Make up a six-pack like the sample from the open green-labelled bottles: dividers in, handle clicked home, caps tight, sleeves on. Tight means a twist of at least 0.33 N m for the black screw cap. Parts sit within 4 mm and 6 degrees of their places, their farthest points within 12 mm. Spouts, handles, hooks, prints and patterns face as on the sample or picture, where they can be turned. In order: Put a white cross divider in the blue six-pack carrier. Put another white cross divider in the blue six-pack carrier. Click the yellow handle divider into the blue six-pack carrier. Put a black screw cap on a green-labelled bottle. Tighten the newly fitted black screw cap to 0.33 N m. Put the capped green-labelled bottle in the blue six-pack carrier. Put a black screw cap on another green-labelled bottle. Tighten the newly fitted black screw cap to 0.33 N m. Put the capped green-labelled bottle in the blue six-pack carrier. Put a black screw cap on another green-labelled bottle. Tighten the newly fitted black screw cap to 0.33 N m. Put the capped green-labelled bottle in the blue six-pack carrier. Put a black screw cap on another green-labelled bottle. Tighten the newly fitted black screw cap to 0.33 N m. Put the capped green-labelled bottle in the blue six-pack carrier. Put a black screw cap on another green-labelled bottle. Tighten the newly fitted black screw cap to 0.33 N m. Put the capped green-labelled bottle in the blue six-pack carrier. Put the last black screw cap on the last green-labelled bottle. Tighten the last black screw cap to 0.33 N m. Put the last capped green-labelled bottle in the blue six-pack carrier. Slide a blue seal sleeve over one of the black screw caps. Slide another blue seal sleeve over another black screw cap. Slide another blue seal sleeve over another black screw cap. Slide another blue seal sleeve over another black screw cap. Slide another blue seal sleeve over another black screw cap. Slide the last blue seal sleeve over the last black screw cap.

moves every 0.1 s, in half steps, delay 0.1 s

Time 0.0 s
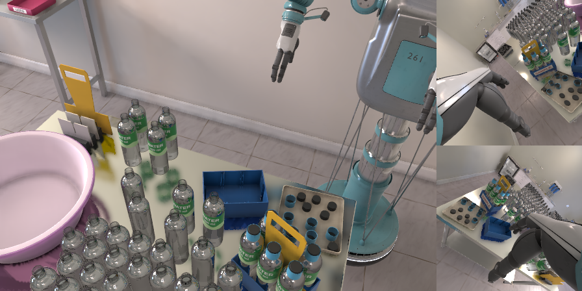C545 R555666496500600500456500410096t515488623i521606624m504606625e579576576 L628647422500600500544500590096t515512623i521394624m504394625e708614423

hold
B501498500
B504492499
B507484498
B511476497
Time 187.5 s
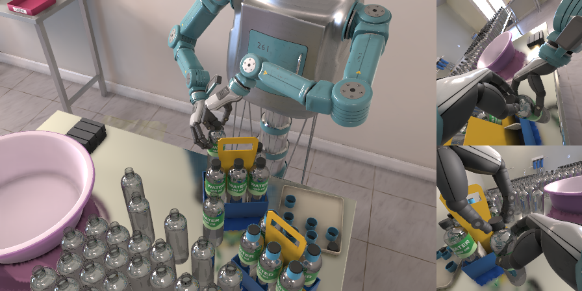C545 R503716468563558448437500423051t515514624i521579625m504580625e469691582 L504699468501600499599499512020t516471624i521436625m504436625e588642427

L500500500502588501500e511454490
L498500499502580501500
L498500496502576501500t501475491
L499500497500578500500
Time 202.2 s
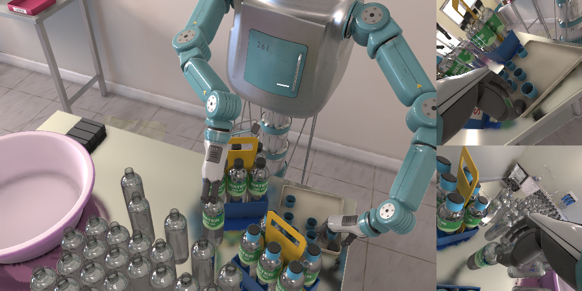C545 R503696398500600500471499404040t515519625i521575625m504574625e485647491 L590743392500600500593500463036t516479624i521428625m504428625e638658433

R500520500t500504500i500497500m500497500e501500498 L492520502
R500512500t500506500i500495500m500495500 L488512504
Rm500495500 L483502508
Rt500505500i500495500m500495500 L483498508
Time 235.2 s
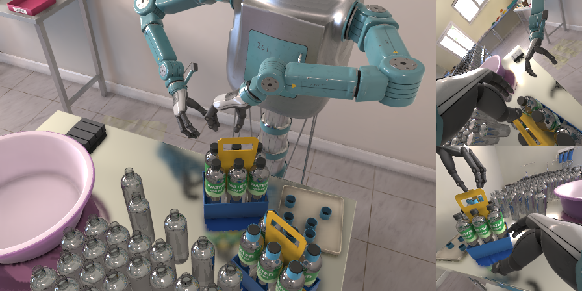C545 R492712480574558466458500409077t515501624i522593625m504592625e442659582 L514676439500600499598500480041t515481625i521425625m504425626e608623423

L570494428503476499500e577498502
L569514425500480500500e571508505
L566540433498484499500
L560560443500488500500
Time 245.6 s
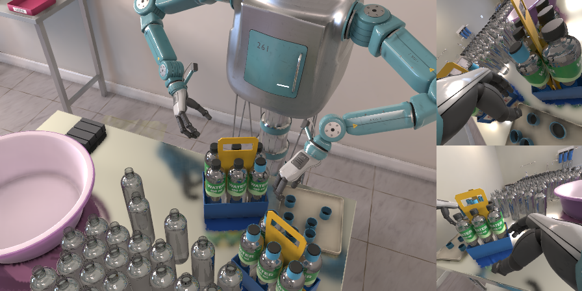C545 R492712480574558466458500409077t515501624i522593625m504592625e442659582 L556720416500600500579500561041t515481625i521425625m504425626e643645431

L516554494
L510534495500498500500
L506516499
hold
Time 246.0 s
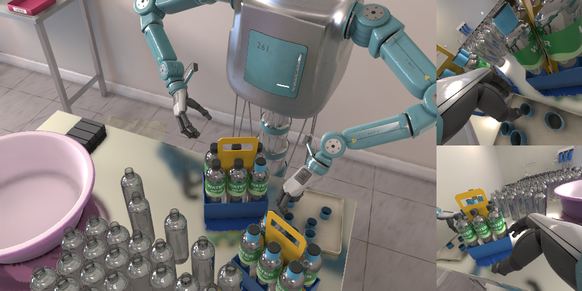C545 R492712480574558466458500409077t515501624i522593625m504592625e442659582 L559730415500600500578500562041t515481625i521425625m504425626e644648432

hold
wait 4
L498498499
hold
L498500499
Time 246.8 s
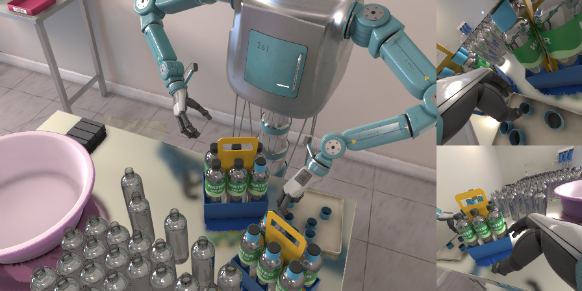C545 R492712480574558466458500409077t515501624i522593625m504592625e442659581 L559730415500600500578500562041t515481625i521425625m504425626e644648432

hold
hold
L502510501
L502520501
L502532501
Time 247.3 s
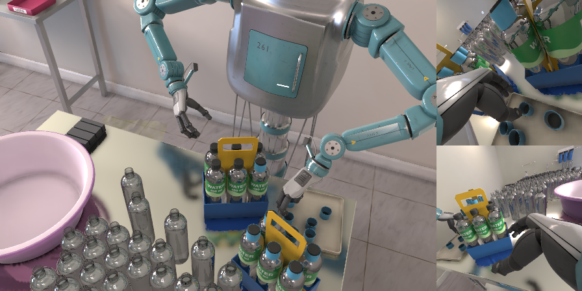C545 R492712480574558466458500409077t515501624i522593625m504592625e442659582 L559732415500600500578500562041t515481625i521425625m504425626e643649432

L502538501
L502538501
L500534500
L500530500
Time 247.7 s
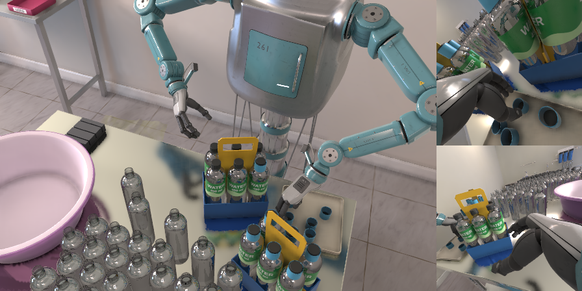C545 R492712480574558466458500409077t515501624i522593625m504592625e442659582 L560740415500600500578500562041t515481625i521425625m504425626e641654433

L500530500t500496500i500502500m500504500
L500526500t500494500i500505500m500506500
L500520500t500494500m500506500
L500512500t500495500i500505500m500506500
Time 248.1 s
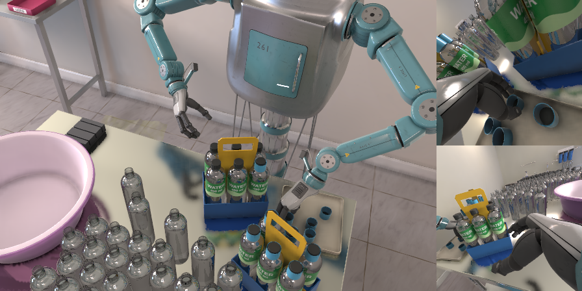C545 R492712480574558466458500409077t515501624i522593625m504592625e442659582 L559745415500600500578500562031t515476625i521429625m504430626e640657433

Lt500495500i500505500m500506500
Lt500500499i500505500m500500499
Lt500501499i500502500
Lt500494499m501503499
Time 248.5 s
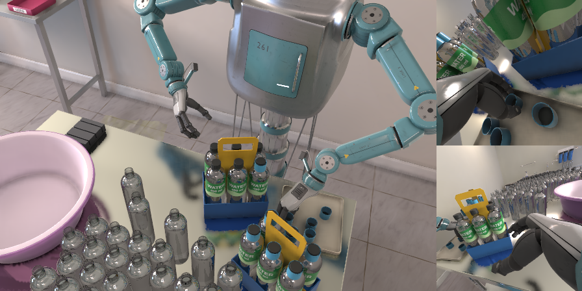C545 R492712480574558466458500409077t515501624i522593625m504592625e442659582 L559746415500600500578500562029t515477624i522433626m504431625e640657433

Lt500492499
hold
Lt500494499i499502499m500504499
L500498500t500495499e496494495
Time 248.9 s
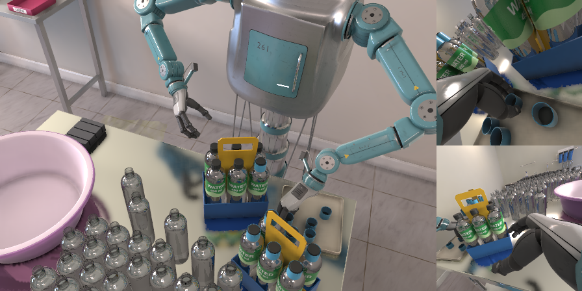C545 R492712480574558466458500409077t515501624i522593625m504592625e442659581 L560746415500600500578500562027t515475624i521432625m504432626e640657433

L500486500
L497470501
L494442498500506500500
L485420498500512500500
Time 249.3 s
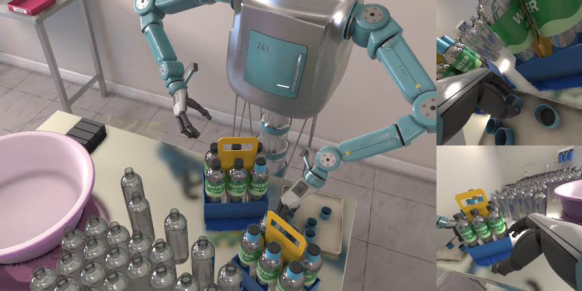C545 R492712480574558466458500409077t515501624i522593625m504592625e442659582 L559739415500600500579500561027t515475624i521433625m504432626e641653432

L473404494500522500500
L461400494500532500500e485430479
L453396496500536500500
L449398498500536500500
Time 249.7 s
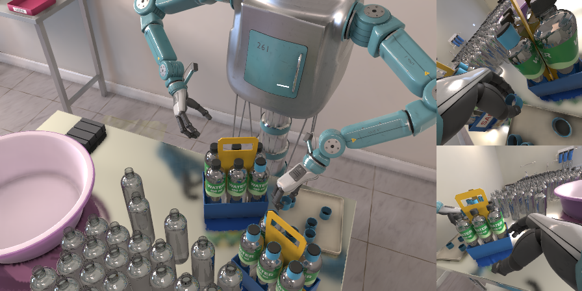C545 R492712480574558466458500409077t515501624i522593625m504592625e442659582 L551718414499600500590501544027t515475624i521433625m504432626e639639428

L447402504501536498500
L442404508501534498500
L439406513500534500500
L436410519500536500500
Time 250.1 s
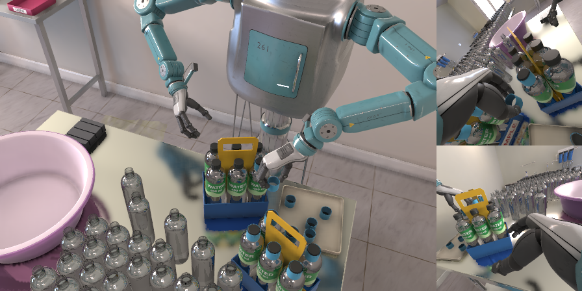C545 R492712480574558466458500409077t515501624i522593625m504592625e442659581 L540698415500600499598500520027t515475624i521433625m504432626e632627425

L432424528500536500500
L426442538502536501500
L428470546502532501500e430488491
L437494547500526500500
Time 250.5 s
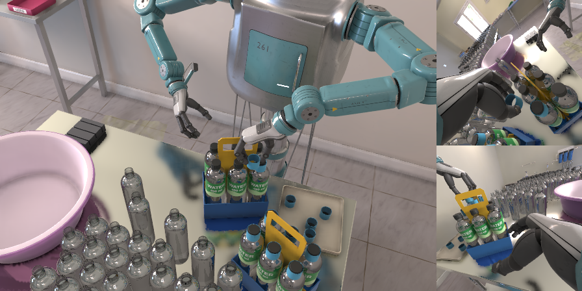C545 R492712480574558466458500409077t515501624i522593625m504592625e442659581 L525685423500600500600500494027t515475624i521433625m504432626e619622423

L461512532500514500500
L484522514500506500500
L496516502
hold
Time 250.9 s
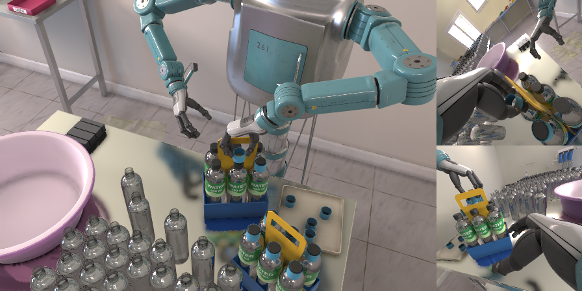C545 R492712480574558466458500409077t515501624i522593625m504592625e442659581 L519688427500600500599500487027t515475624i521433625m504432626e613624423

hold
hold
hold
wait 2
L500502500
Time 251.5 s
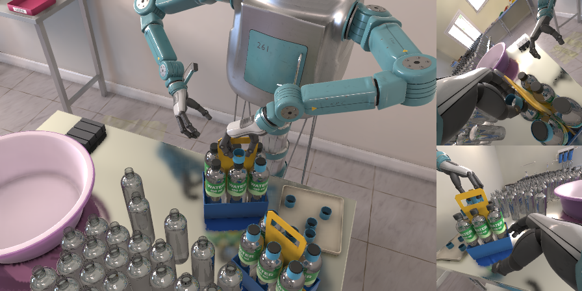C545 R492712480574558466458500409077t515501624i522593625m504592625e442659581 L519688427500600500599500487027t515475624i521433625m504432626e613624423

L502506501
L503510499
L503510499
L500512500
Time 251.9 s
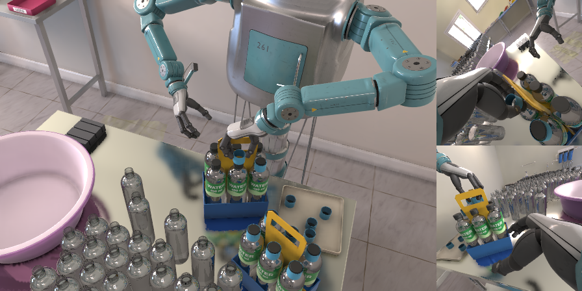C545 R492712480574558466458500409077t515501624i522593625m504592625e442659581 L520690427500600500599500487027t515475624i521433625m504432626e613624423

L500512500
L500512500
hold
hold
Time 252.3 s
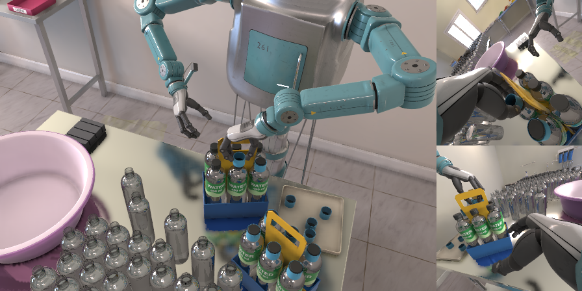C545 R492712480574558466458500409077t515501624i522593625m504592625e442659581 L520692427500600500599500487027t515475624i521433625m504432626e613626422

hold
L499506502500496500500
L499514502502490501500
L500520500502484501500
L501522498500482500500
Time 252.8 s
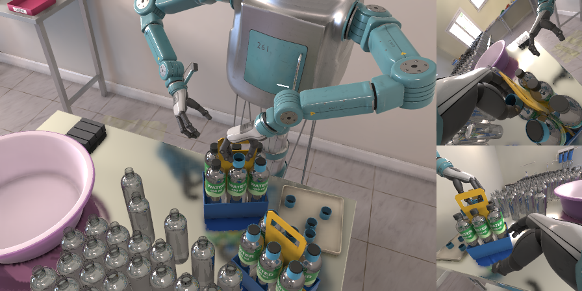C545 R492712480574558466458500409077t515501624i522593625m504592625e442659581 L519694428500600500600500492027t515475624i521433625m504432626e613626422

L500520500500484500500e493496500
L499514502500488500500t500496499i500501500m500503499
L497508501t500499500m500501500
Lt500501500i500499500m500499500
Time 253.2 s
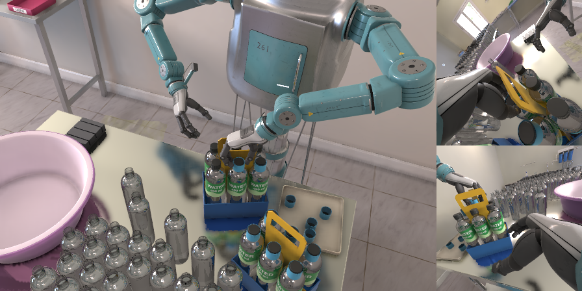C545 R492712480574558466458500409077t515501624i522593625m504592625e442659582 L519698427500600500600500502028t515475624i521432625m504432626e612626422

Lt500501500i500499500m500498500
Lt500502500i500498500m500498500
Lt500502500i500497500m500497500
Lt500504500i500496500m500495500
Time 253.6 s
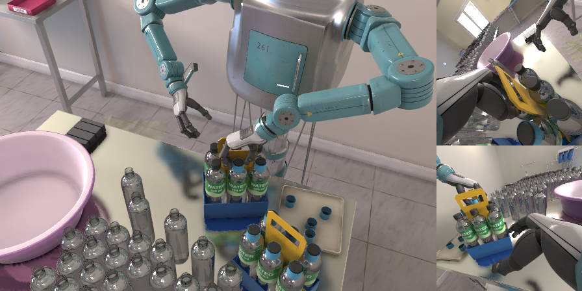C545 R492712480574558466458500409077t515501624i522593625m504592625e442659582 L519698427500600500600500502032t515477625i521431625m504430626e611626422

hold
Lt500502500i500498500m500498499
L501498498
L501488498i500499500
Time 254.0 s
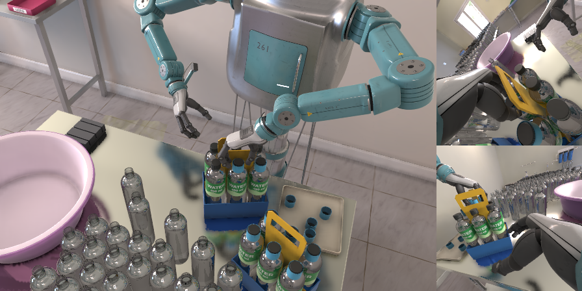C545 R492712480574558466458500409077t515501624i522593625m504592625e442659582 L519698427500600500600500502039t515480625i521427625m504426625e611626422

L503476499500498500500t500501500i500498500m500499500
L513464491500494500500
L527458479500488500500
L548470466500480500500
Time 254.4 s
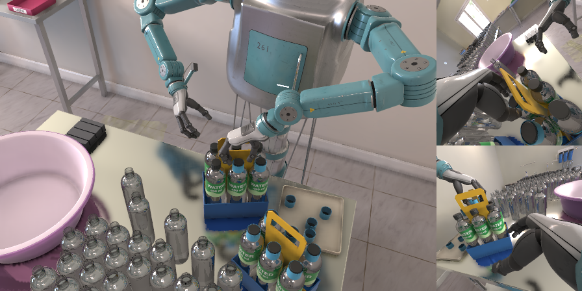C545 R492712480574558466458500409077t515501624i522593625m504592625e442659582 L521692426500600500600500505040t515481625i521425625m504425625e616623423

L565490461500472500500e566490509
L576524466501468498500e566502509
L578548478501468498500
L579566488500468500500
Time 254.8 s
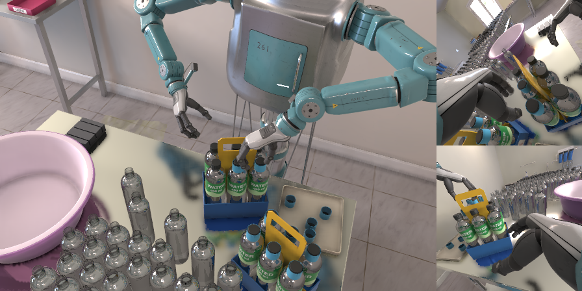C545 R492712480574558466458500409077t515501624i522593625m504592625e442659582 L535693419500600500597500525041t515481625i521425625m504425625e629623425

L579572496500468500500
L573576508500468500500
L564578522500468500500
L556580535500470500500
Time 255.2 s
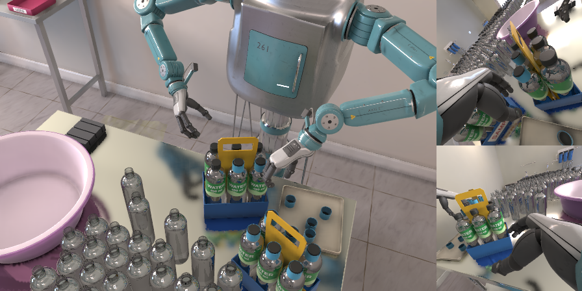C545 R492712480574558466458500409077t515501624i522593625m504592625e442659582 L551708419500600500588500547041t515481625i521425625m504425625e642634429

L548582545500472500500
L539576546500474500500
L534566543500478500500e504544512
L525548532500484500500e500530507
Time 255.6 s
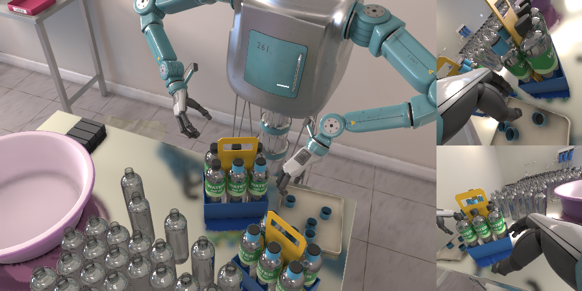C545 R492712480574558466458500409077t515501624i522593625m504592625e442659582 L561725429499600501577500564041t515481625i521425625m504425625e645646432

L516530520498490499500
L506514509
hold
hold
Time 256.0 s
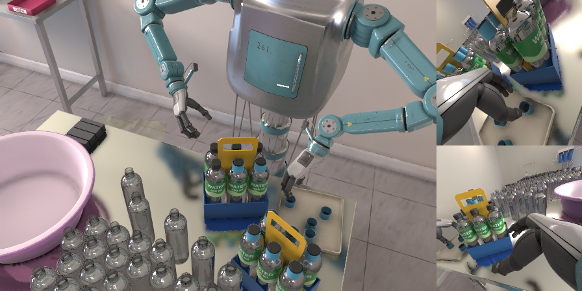C545 R492712480574558466458500409077t515501624i522593625m504592625e442659582 L564730432500600500573500569041t515481625i521425625m504425625e645649433

L500500500
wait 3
L500510500
L500520500
L500532500
L499538497
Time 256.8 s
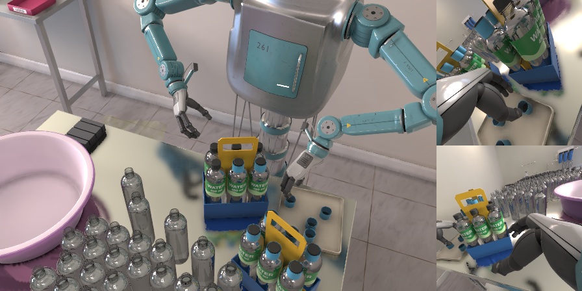C545 R492712480574558466458500409077t515501624i522593625m504592625e442659582 L564733432500600500573500569041t515481625i521425625m504425625e644651433

L499538497502500501500
L500532500
L502530501
L500530500t500496500i500503500m500503500
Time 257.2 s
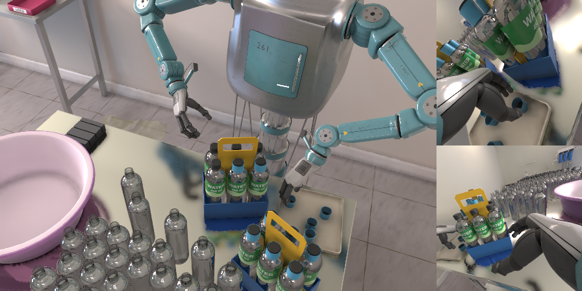C545 R492712480574558466458500409077t515501624i522593625m504592625e442659582 L564741432500600501573500569041t515481625i521425625m504425625e642655433

L500526500t500494500i500505500m500505500
L500520500i500505500
L500512500t500495500i500505500m500505500
Lt500495500i500505500m500505500
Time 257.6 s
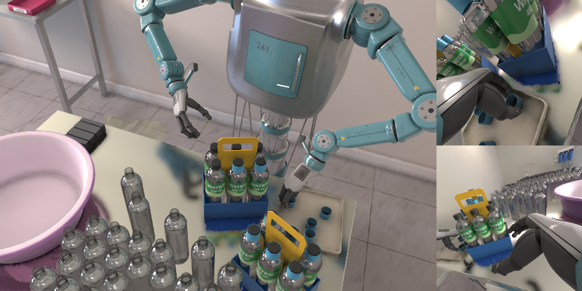C545 R492712480574558466458500409077t515501624i522593625m504592625e442659582 L564746432500600501573500569031t515476625i521430625m504430625e641657434

L500500500t500501500i500501500m500505500
Lt500496499i500502500m501500500
Lt501493498i500502499
Lm500499499
